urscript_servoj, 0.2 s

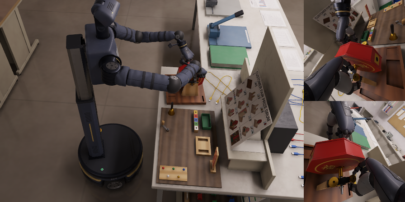R joints 83 20 -101 71 80 -39 12, 647 -15 177, 0 -1 -100, 72 70 -1, 15, tips 12 26 124, 16 67 125, 7 44 67, -9 40 58, -22 39 53. L joints 46 28 -37 81 65 -73 -31, 610 143 176, 0 0 -100, -52 85 0, 15, tips 16 -26 124, 16 -67 125, 7 -44 65, -10 -40 58, -22 -40 53. Torso joints 757. Base. Camera 45 -1425 1535, 14 67 -73, 98 -18 2
servoj([1.4484, 0.3503, -1.7696, 1.2431, 1.4019, -0.6806, 0.2129]) # right
rq_move(216) # right
set_thumb([0.012, 0.026, 0.124]) # right
set_index([0.016, 0.067, 0.125]) # right
set_middle([0.007, 0.044, 0.067]) # right
set_ring([-0.009, 0.040, 0.058]) # right
set_little([-0.022, 0.039, 0.053]) # right
servoj([0.8019, 0.4886, -0.6543, 1.4082, 1.1302, -1.2813, -0.5340]) # left
rq_move(216) # left
set_thumb([0.016, -0.026, 0.124]) # left
set_index([0.016, -0.067, 0.125]) # left
set_middle([0.007, -0.044, 0.065]) # left
set_ring([-0.010, -0.040, 0.058]) # left
set_little([-0.022, -0.040, 0.053]) # left
set_torso([0.757])
set_base([0.000, 0.000, 0.0000])

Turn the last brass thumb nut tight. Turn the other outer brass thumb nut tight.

servoj([1.3844, 0.3325, -1.6485, 1.1126, 1.6875, -0.7612, -0.3688]) # right
rq_move(212) # right
set_thumb([0.013, 0.024, 0.124]) # right
set_index([0.016, 0.066, 0.125]) # right
set_middle([0.007, 0.044, 0.069]) # right
set_ring([-0.009, 0.040, 0.060]) # right
set_little([-0.022, 0.039, 0.054]) # right
servoj([0.7774, 0.4967, -0.6518, 1.4622, 1.0482, -1.2554, -0.3860]) # left
rq_move(212) # left
set_thumb([0.016, -0.025, 0.124]) # left
set_index([0.015, -0.068, 0.125]) # left
set_middle([0.006, -0.044, 0.071]) # left
set_ring([-0.010, -0.041, 0.061]) # left
set_little([-0.022, -0.040, 0.056]) # left
set_base([0.000, 0.000, 0.0004])
